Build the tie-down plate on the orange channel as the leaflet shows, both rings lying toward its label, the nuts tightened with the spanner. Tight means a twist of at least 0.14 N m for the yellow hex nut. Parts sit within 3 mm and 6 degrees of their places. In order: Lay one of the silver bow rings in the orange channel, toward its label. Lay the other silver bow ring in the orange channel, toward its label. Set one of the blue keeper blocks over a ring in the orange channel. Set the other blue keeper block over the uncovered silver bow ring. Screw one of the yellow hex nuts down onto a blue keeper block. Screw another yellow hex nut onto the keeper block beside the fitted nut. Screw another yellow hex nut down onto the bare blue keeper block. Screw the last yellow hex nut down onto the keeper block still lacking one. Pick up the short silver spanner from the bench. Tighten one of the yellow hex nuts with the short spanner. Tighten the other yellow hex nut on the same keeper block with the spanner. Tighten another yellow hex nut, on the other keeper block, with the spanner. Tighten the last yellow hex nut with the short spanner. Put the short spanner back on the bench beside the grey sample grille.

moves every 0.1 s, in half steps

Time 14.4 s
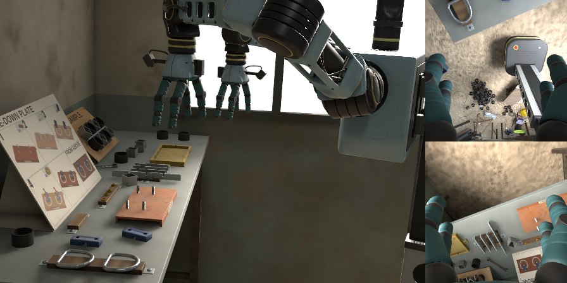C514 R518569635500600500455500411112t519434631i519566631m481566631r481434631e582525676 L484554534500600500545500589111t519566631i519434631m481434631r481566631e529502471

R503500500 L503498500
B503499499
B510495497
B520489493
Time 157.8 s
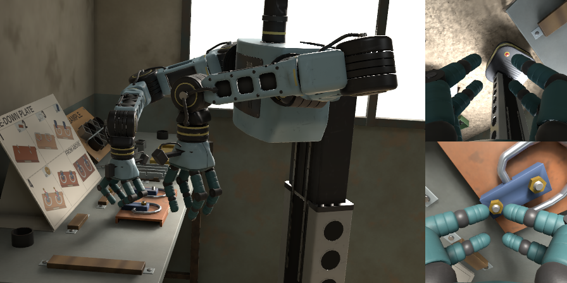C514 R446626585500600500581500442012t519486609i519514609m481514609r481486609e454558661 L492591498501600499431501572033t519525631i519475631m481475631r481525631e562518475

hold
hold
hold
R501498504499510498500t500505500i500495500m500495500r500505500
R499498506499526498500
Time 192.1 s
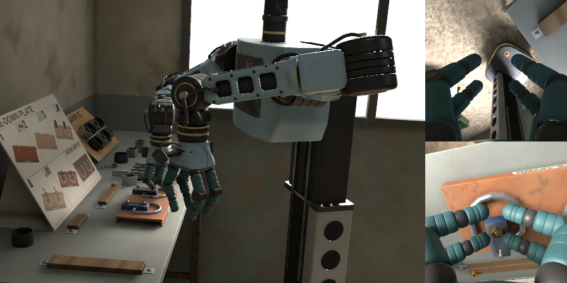C514 R468625618499600500476500403012t519486609i519514609m481514609r481486609e472565695 L492591498501600499431501572033t519525631i519475631m481475631r481525631e562518475

R496498525502344499500
R492498523502344499500
R488498521500346500500
R483500517500346500500
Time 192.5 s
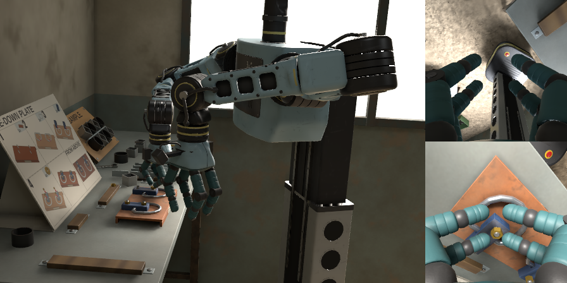C514 R467625622500600500569500428012t519486609i519514609m481514609r481486609e471559698 L492591498501600499431501572033t519525631i519475631m481475631r481525631e562518475

R479500513500344500500
R479500508500344500500
R477500502500344500500
R480500500501372502500
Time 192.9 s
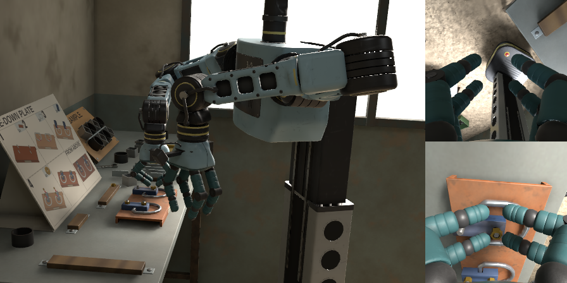C514 R463625624500600500600500498012t519486609i519514609m481514609r481486609e471556699 L492591498501600499431501572033t519525631i519475631m481475631r481525631e562518475

R489500498501418502500e489488495
hold
hold
hold
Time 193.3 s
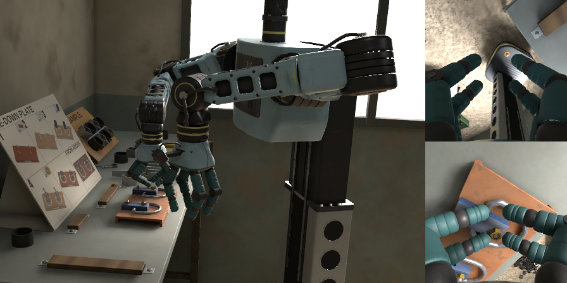C514 R461625623500600500590500543012t519486609i519514609m481514609r481486609e469555698 L492591498501600499431501572033t519525631i519475631m481475631r481525631e562518475

R501500502
R501500502500502500500t500505500i500495500m500495500r500505500
R502500503500510500500
R505500504500526500500t500505500m500495500r500505500
R512500503500562500500t500505500i500495500m500495500r500505500
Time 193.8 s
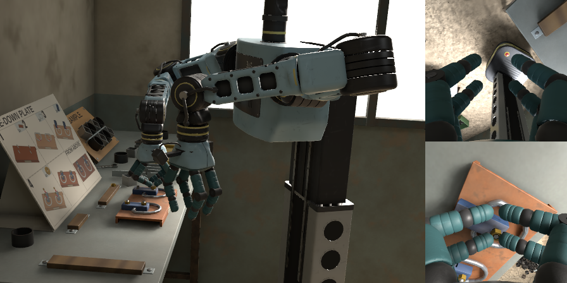C514 R461625623500600500592500539003t519491609i519510609m481510609r481490609e469555698 L492591498501600499431501572033t519525631i519475631m481475631r481525631e562518475

R518500504500598500500t500505500i500495500m500497500r500503500
R523500501500626500500i500495500m500500499r500500499
R523502498500638500500t500500499i500499498m500497497r500503497
R522502493500642500500
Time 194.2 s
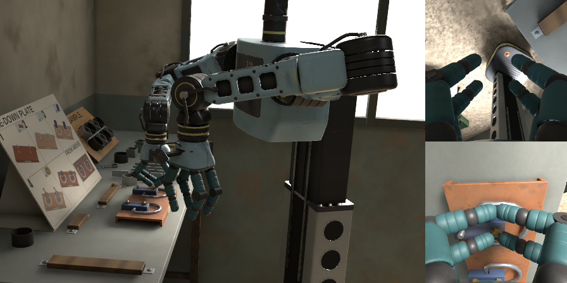C514 R464625624500600500597500477000t519494609i519507610m481510610r481490609e471557699 L492591498501600499431501572033t519525631i519475631m481475631r481525631e562518475

R520500490500642500500m500496498
R517500485500642500500i500499499m500496498e499520488
R513500483500642500500t500502499i500497498m500494496r500505497
R509500481500642500500t500503498i500495497m500492495r500507496
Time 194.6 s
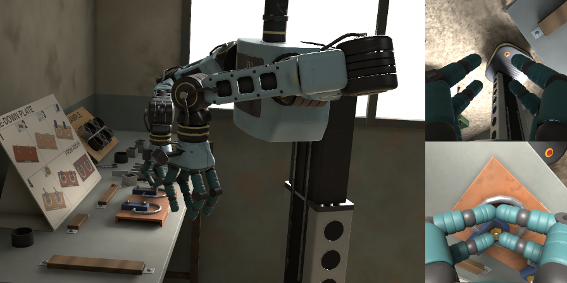C514 R467625621500600500550501413000t519493608i519507608m481510610r481490609e471561697 L492591498501600499431501572033t519525631i519475631m481475631r481525631e562518475

R506500481500642500500
R500502480497642500500t500499500i500500499m500496498r500502499
R497502480498642501500t500499500i500501500
R493502483498642501500
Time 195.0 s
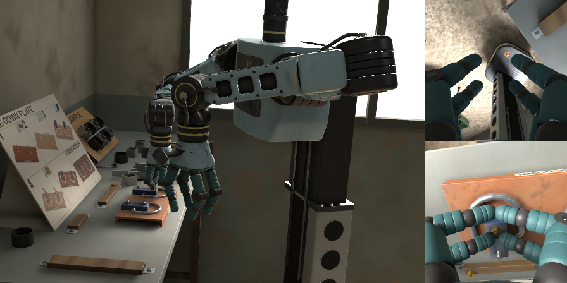C514 R468625618500600500471500404000t519493608i519507608m481510610r481491609e472566694 L492591498501600499431501572033t519525631i519475631m481475631r481525631e562518475

R490500483500642500500i500499500e503528483
R486500488499642498500t500502499i500497498m500494496r500505497e504524485
R483500490498640501500t500503498i500495497m500492495r500507495e506522488
R481500494498640501500
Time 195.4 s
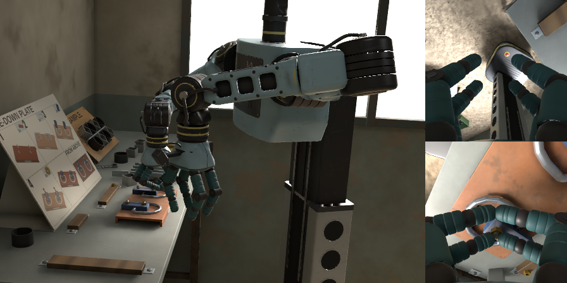C514 R465625615500600501410501456000t519493608i519506607m481510610r481490609e472570691 L492591498501600499431501572033t519525631i519475631m481475631r481525631e562518475

R479500498498640501500t500500501i500500501m500497498r500503498
R478500504498642501500t500500501i500501501
R479502508498642501500
R481502511501642502500i500500499r500503498
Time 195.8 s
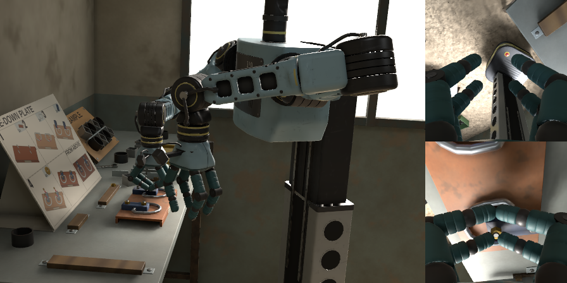C514 R462625615500600500406500535000t519493609i519507608m481509610r481490609e475574690 L492591498501600499431501572033t519525631i519475631m481475631r481525631e562518475

R483502515501634502500t500501498i500498498m500496497r500504497
R489500513501596502500t500502498i500496497m500494496r500506496e512510503
Rt500503497i500495496m500493495r500507495
R498500504t500500501i500499500m500497498r500503498
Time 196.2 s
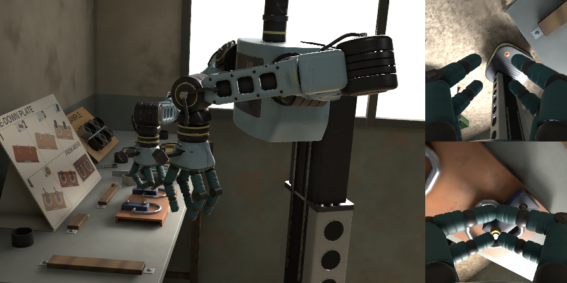C514 R459625616500600500443500582000t519494608i519506607m481509609r481490609e478577690 L492591498501600499431501572033t519525631i519475631m481475631r481525631e562518475

R500500503498504501500i500501500
hold
R501500502500500500500t500500499
Rt500501499i500498499m500496498r500504498
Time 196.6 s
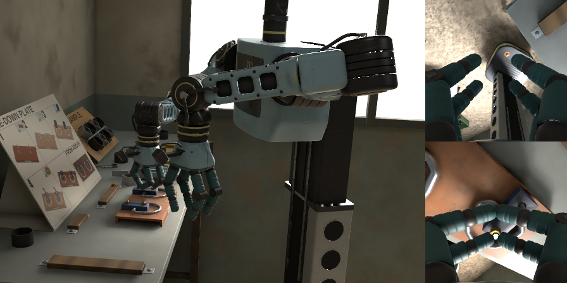C514 R459625616500600500445500583000t519493609i519508608m481509609r481490609e478577691 L492591498501600499431501572033t519525631i519475631m481475631r481525631e562518475

Rt500502498i500496498m500494496r500507496
Rt500503498i500495497m500493495r500507495
R501500502500494500500t500502499i500497498m500494496r500506496
R502498499500486500500t500498500i500502500m500499498r500502498
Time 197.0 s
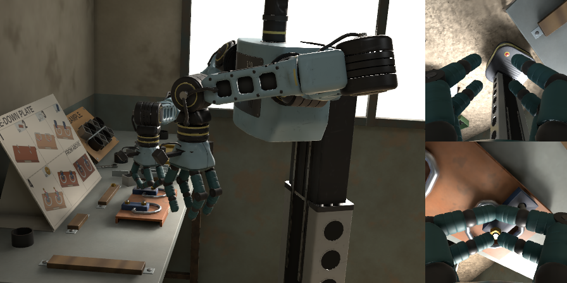C514 R459625616500600500443500582000t519494608i519506607m481509609r481490609e478577690 L492591498501600499431501572033t519525631i519475631m481475631r481525631e562518475

R505498496500456500500t500493501i500506501m500504499r500498499
R511498492500412500500t500492501i500508502m500505500r500496500
R518498491500374500500m500505500r500495500
R524500492499354498500i500504501r500497501
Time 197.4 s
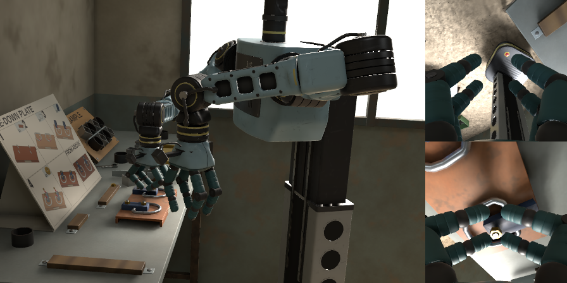C514 R461625615500600501410499545011t519486609i519513609m481513609r481486609e476575690 L492591498501600499431501572033t519525631i519475631m481475631r481525631e562518475

R525500497499348498500r500499500
R526500501499346498500
R525498507500344500500e483468510
R523500511500344500500e485468513
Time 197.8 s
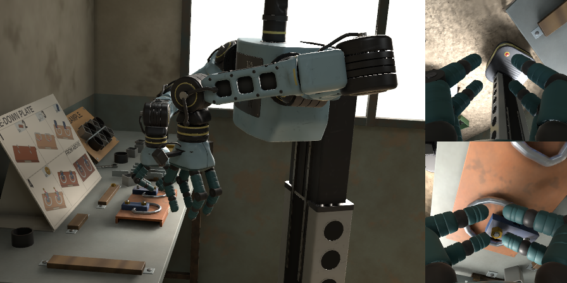C514 R465625615499600500409500458013t519485609i519514609m481514609r481486609e473571691 L492591498501600499431501572033t519525631i519475631m481475631r481525631e562518475

R520500517500344500500e487464517
R517500520500344497500
R512498523500346497500
R508498524502346499500
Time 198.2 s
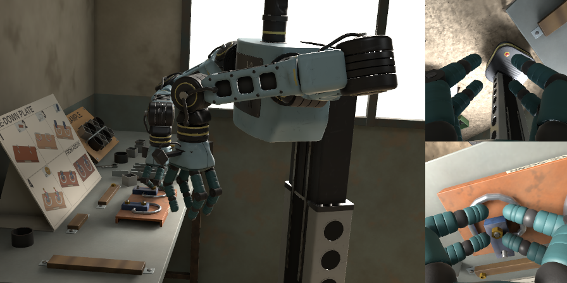C514 R468625618500600500476500403013t519485609i519514609m481514609r481486609e472566694 L492591498501600499431501572033t519525631i519475631m481475631r481525631e562518475

R502500526500346500500
R496500525500344500500
R492500523500344500500
R488498521500344500500
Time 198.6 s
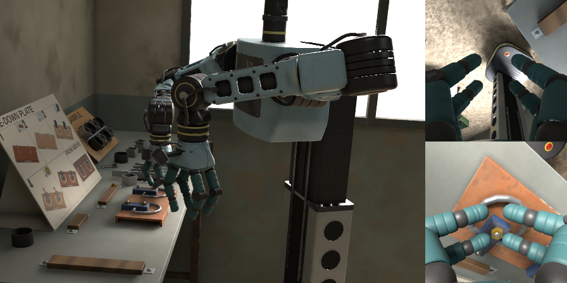C514 R467625622500600500560500420013t519485609i519514609m481514609r481486609e472561697 L492591498501600499431501572033t519525631i519475631m481475631r481525631e562518475

R483498517500344500500
R479500513502344499500
R478500507501344502500e486474498
R477500502501344502500
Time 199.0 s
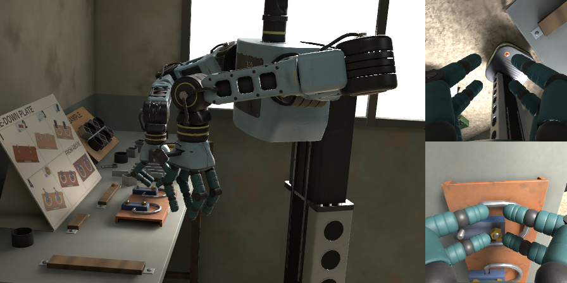C514 R463625623500600500600500498013t519485609i519514609m481514609r481486609e471557699 L492591498501600499431501572033t519525631i519475631m481475631r481525631e562518475

R480500500500372500500
R490500500500418500500
hold
hold
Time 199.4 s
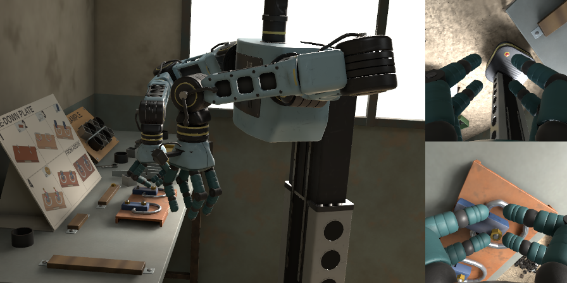C514 R461625623500600500591500542013t519485609i519514609m481514609r481486609e469554698 L492591498501600499431501572033t519525631i519475631m481475631r481525631e562518475

hold
hold
R501500502500510500500t500505500i500495500m500495500r500505500
R504500502500526500500
R510500503500564500500t500505500i500495500r500505500
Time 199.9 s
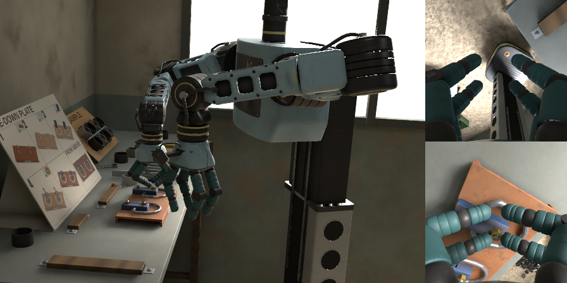C514 R461625623500600500592500539007t519489609i519511609m481511609r481489609e469555698 L492591498501600499431501572033t519525631i519475631m481475631r481525631e562518475

R518498504500600500500t500505500i500495500m500495500r500505500
R521500502500626500500t500505500i500495500m500500501r500505500
R523500498500636500500t500503500i500497500m500499500r500501500
R522502493500640500500t500500499i500499498m500497498r500502498
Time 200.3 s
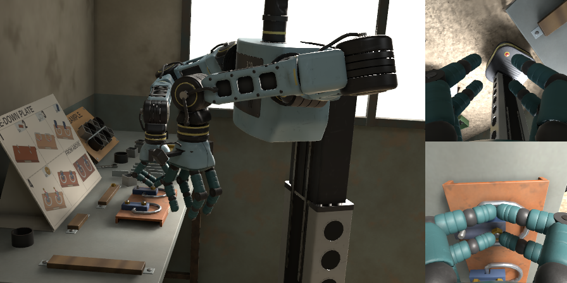C514 R464625624500600500599500487000t519493609i519507610m481511610r481491610e471557699 L492591498501600499431501572033t519525631i519475631m481475631r481525631e562518475

R522502489500642500500
R517502485500642500500i500499498r500502498
R514500482500642500500i500498498m500496497r500503497e498524484
R509500481500642500500t500502498i500496497m500494496r500506496e497524482
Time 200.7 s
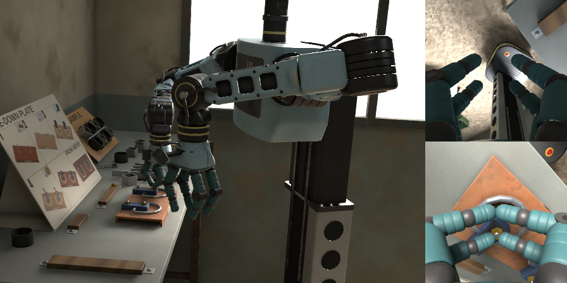C514 R467625621499600500550500413000t519493608i519507608m481510609r481491609e472561697 L492591498501600499431501572033t519525631i519475631m481475631r481525631e562518475

R506500481500642500500i500495497m500493495r500506495e499526481
R502500479499642498500t500501499i500498499m500495497r500505497e500528480
R497500480497642500500t500499500i500501500m500497498r500502498
R491500482498642501500i500501500
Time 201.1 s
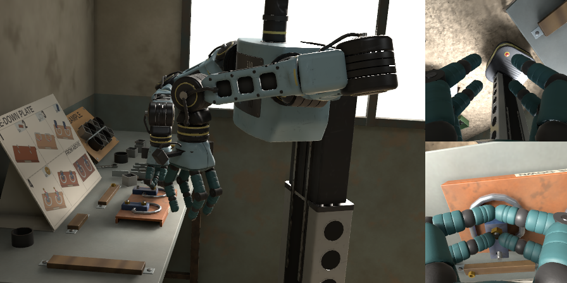C514 R468625618500600501481501402000t519493608i519506607m481510609r481491609e471565694 L492591498501600499431501572033t519525631i519475631m481475631r481525631e562518475

R488500484498640501500
R485500486500640500500t500501500i500499499m500496498r500503498
R482500489498640501500t500503499i500496498m500494496r500506496
R480500493498642501500i500496497m500494495r500507495
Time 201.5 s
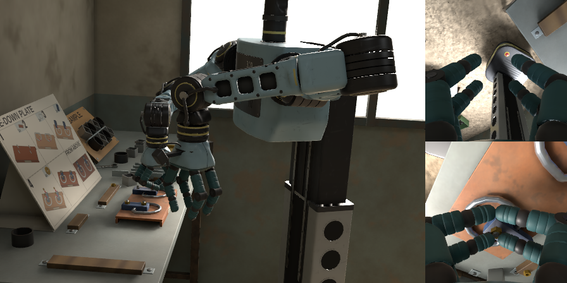C514 R465625615500600501411500455000t519493608i519506607m481510609r481490609e473571691 L492591498501600499431501572033t519525631i519475631m481475631r481525631e562518475

R479500498498642501500e512522493
R480502503500642500500t500499500i500501500m500498498r500503498e512518496
R479502505500642500500
R481500511501640502500
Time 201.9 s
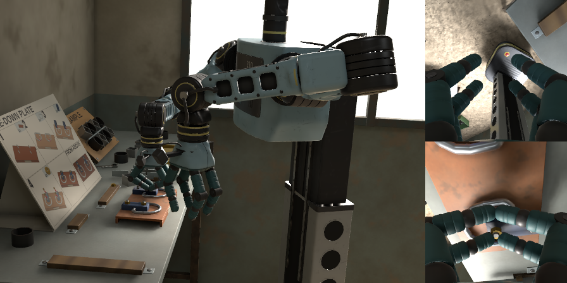C514 R462625615501600500406501535000t519492608i519507607m481510609r481490609e475574690 L492591498501600499431501572033t519525631i519475631m481475631r481525631e562518475

R483500515501634502500t500501500i500499500m500497498r500504498
R489500513500596503500t500503499i500496498m500495497r500507496
Rt500503498i500495497m500494496r500508495
R498500504
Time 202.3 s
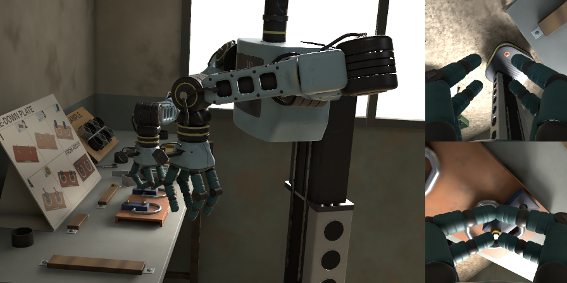C514 R459625616500600500443500582000t519493608i519506607m481509608r481490610e478577690 L492591498501600499431501572033t519525631i519475631m481475631r481525631e562518475

R500500503500504500500t500499500i500501500m500498499r500503498
hold
hold
hold
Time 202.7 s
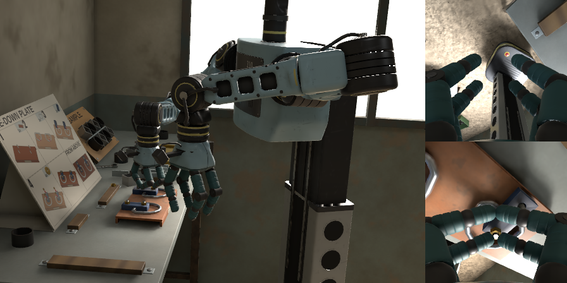C514 R459625616500600500445500584000t519492608i519507608m481509608r481490610e478577690 L492591498501600499431501572033t519525631i519475631m481475631r481525631e562518475

R500500500500490500500m500499499r500503498
R503500498500472500500t500497501i500503501m500501500r500500499
R508500494500432500500t500494501i500506501m500504500r500497499
R516500491500390500500t500494501i500507501m500505500r500496499
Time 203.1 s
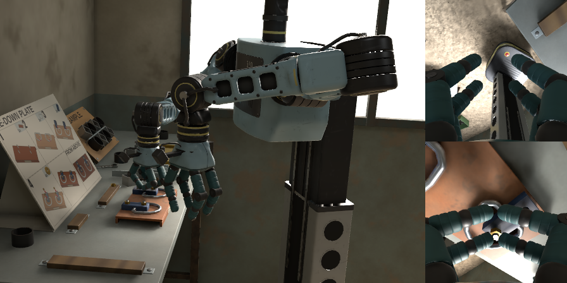C514 R460625616500600500428500570006t519489609i519510608m481511608r481489609e477577690 L492591498501600499431501572033t519525631i519475631m481475631r481525631e562518475

R520498490500360500500i500505501m500504501r500496500e476476501
R525498494500348500500e477472502
R526498498500346500500r500499500e479472505
R525500504499346498500e484472509
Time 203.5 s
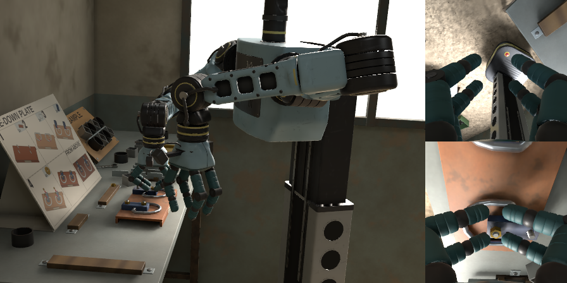C514 R464625614499600500400499491012t519486609i519514609m481514609r481486609e474573690 L492591498501600499431501572033t519525631i519475631m481475631r481525631e562518475

R524500509499346498500e487472512
R523500515500344497500e489470515
R519498519502344499500e490468517
R515498521500344500500
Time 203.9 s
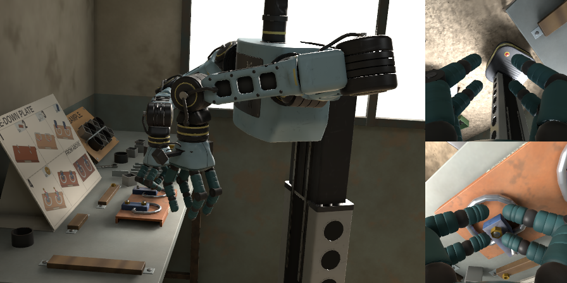C514 R467625616499600500445500417012t519486609i519514609m481514609r481486609e472568692 L492591498501600499431501572033t519525631i519475631m481475631r481525631e562518475

R511500525500344500500
R506500525502344499500
R499500526502344499500
R493498525502346499500
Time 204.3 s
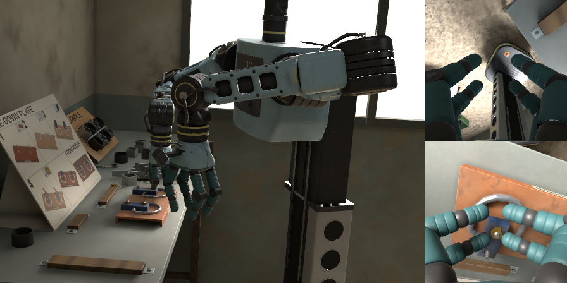C514 R467625620500600500531500405012t519486609i519514609m481514609r481486609e472563696 L492591498501600499431501572033t519525631i519475631m481475631r481525631e562518475

R489498523500346500500
R485500521500344500500
R482500516500344500500
R477500509500344500500e488474501
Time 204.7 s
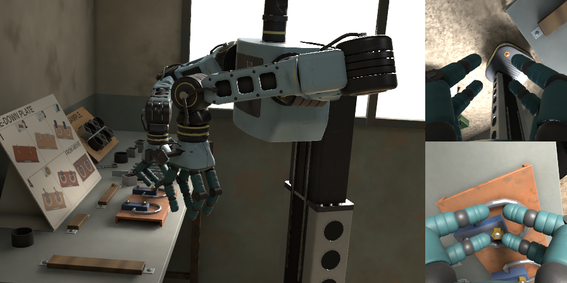C514 R465625623500600500589500454012t519486609i519514609m481514609r481486609e472558699 L492591498501600499431501572033t519525631i519475631m481475631r481525631e562518475

R478500504500344500500
R477500499500352500500
R484500499501394502500
R493500500501442502500
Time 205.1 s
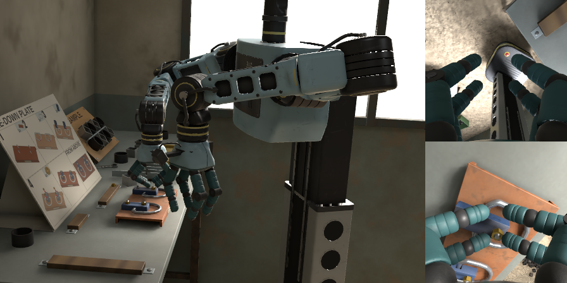C514 R461625623500600500594500534012t519486609i519514609m481514609r481486609e469555698 L492591498501600499431501572033t519525631i519475631m481475631r481525631e562518475

hold
hold
hold
hold
R503498500500510500500t500505500i500495500m500495500r500505500
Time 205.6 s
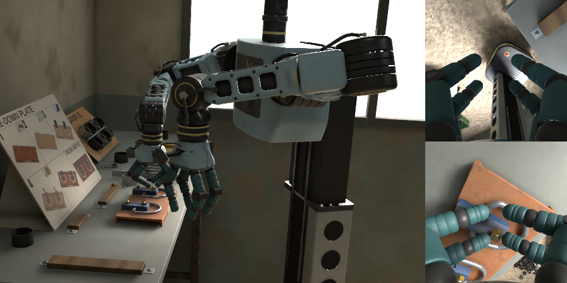C514 R461625623500600500590500543012t519486609i519514609m481514609r481486609e469555698 L492591498501600499431501572033t519525631i519475631m481475631r481525631e562518475

R506498501499526498500
R514498502497568500500t500505500i500495500m500495500r500505500
R520500503498608501500t500505500i500495500m500495500r500505500
R523500501500638500500t500505500i500495500m500500499r500501500
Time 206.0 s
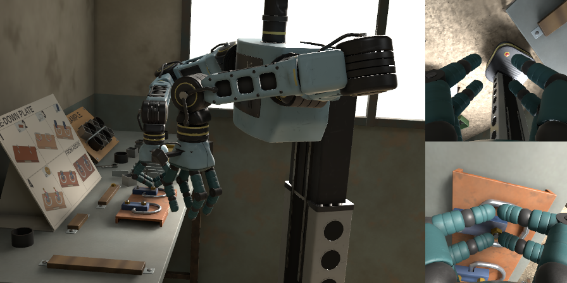C514 R463625623500600500600500503000t519493609i519508609m481510610r481490610e470556699 L492591498501600499431501572033t519525631i519475631m481475631r481525631e562518475

R525500497500650500500t500501500i500499500m500499499
R523502491500654500500t500500499i500499498m500496497r500503497e502520493
R521500487500656500500m500496498r500503498
R517500483499656498500i500498497m500495497r500504497
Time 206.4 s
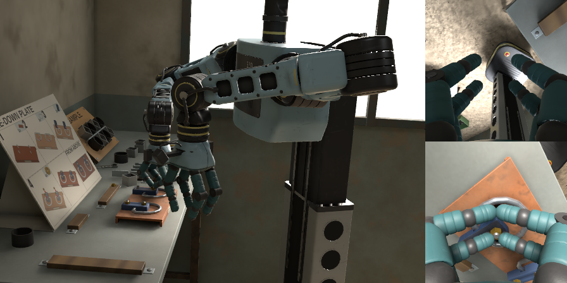C514 R467625622499600500566500425000t519493608i519507608m481510610r481490610e471559698 L492591498501600499431501572033t519525631i519475631m481475631r481525631e562518475

R513500481499656498500t500502498i500496497m500493495r500506495
R506500478499656498500i500495497m500492495r500507495
R502500476500656500500t500501499i500498499m500494496r500505497
R496500478500656500500t500499500i500501500m500496498r500503498
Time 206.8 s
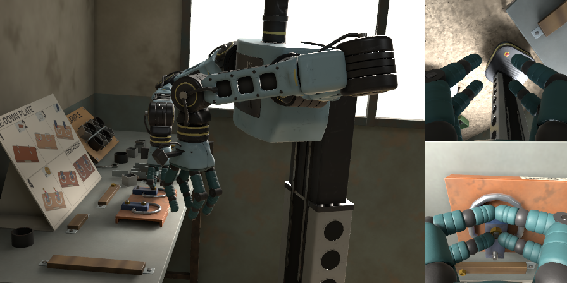C514 R468625618500600500482500402000t519493608i519506607m481510610r481490609e471565695 L492591498501600499431501572033t519525631i519475631m481475631r481525631e562518475

R492500479500656500500i500501500e502530479
R487500482497656500500m500497498e504526482
R484500485498656501500t500501499i500499499m500496497r500504497e507526485
R480500490498656501500t500503499i500496498m500494496r500506496
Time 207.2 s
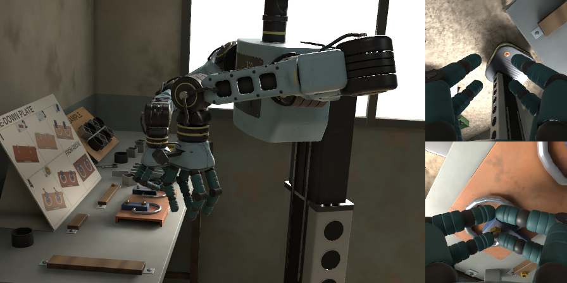C514 R466625615500600500418500443000t519492608i519507608m481509609r481490609e472569691 L492591498501600499431501572033t519525631i519475631m481475631r481525631e562518475

R479500495500656500500t500503498i500495497m500493495r500507495
R477500499500656500500
R476500505500656500500t500499500i500501500m500497498r500503498
R478500511500654503500t500499501i500501501
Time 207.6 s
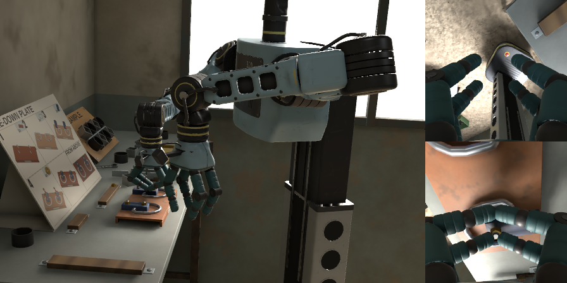C514 R461625615501600500408501540000t519493608i519506607m481509609r481490609e475574690 L492591498501600499431501572033t519525631i519475631m481475631r481525631e562518475

R482500513500646503500e521518505
R488500511501606502500
Rt500502499i500497499m500495497r500505497
Rt500503498i500495497m500493495r500507495
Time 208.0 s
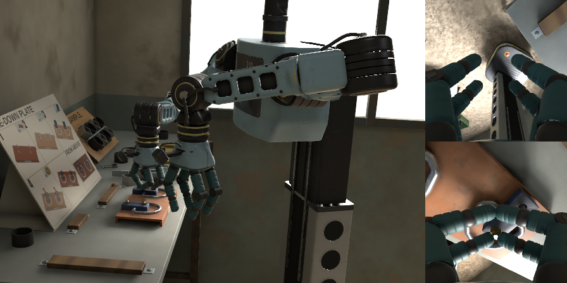C514 R459625616500600500444500583000t519493608i519506608m481509609r481490609e478577690 L492591498501600499431501572033t519525631i519475631m481475631r481525631e562518475

R501500502
Rt500499500i500501500m500497498r500503498
Rt500499500i500501500
R500500500500494500500i500502500m500498498
R502500499498486501500t500497501i500503501m500501499r500500499
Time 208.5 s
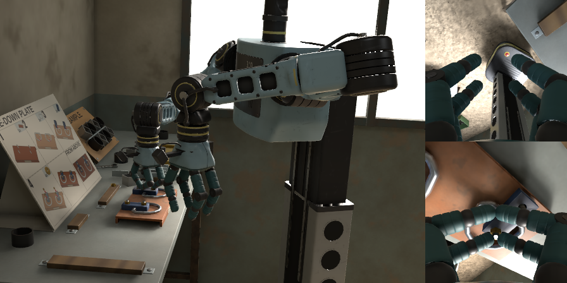C514 R459625616500600500443500582000t519492608i519507608m481509609r481490609e478577690 L492591498501600499431501572033t519525631i519475631m481475631r481525631e562518475

R506498495498458501500t500495501i500506501m500504500r500497500
R511498492500416500500t500494501i500507501m500505500r500496500
R518498491500380500500r500496500
R521500492500360500500
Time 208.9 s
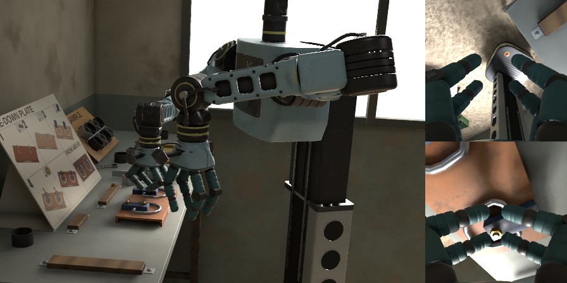C514 R461625615500600500412500547011t519486609i519514609m481514609r481486609e476575690 L492591498501600499431501572033t519525631i519475631m481475631r481525631e562518475

R524500495500352500500
R524500499500352500500e479472505
R525498507500352500500
R523498511499352498500
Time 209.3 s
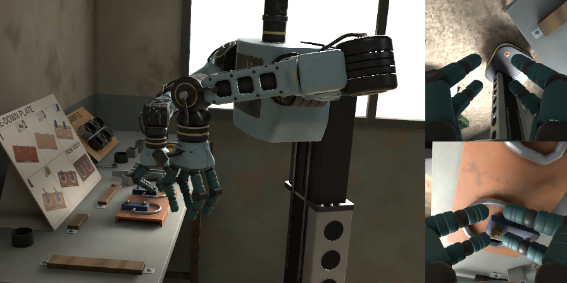C514 R465625614499600500407499464013t519486609i519515609m481514609r481486609e473571690 L492591498501600499431501572033t519525631i519475631m481475631r481525631e562518475

R521498515499350498500
R519500519500350500500
R514500522500352500500
R509500523500352500500
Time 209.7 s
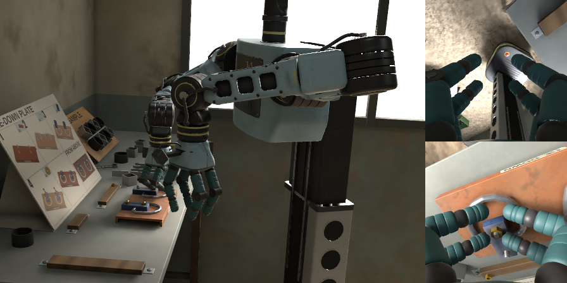C514 R468625617499600499466499406013t519486609i519515609m481514609r481486609e472567694 L492591498501600499431501572033t519525631i519475631m481475631r481525631e562518475

R503500525502352499500
R501500524502350499500
R495500524500350500500e495464516
R491500522500350500500
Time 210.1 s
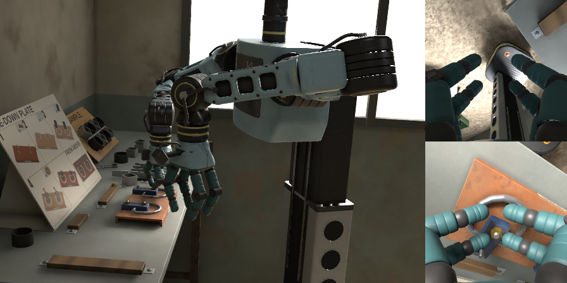C514 R467625621500600500550500413013t519486609i519515609m481514609r481486609e472561697 L492591498501600499431501572033t519525631i519475631m481475631r481525631e562518475

R490500517500376500500
R493500510500422500500
R498500507
hold
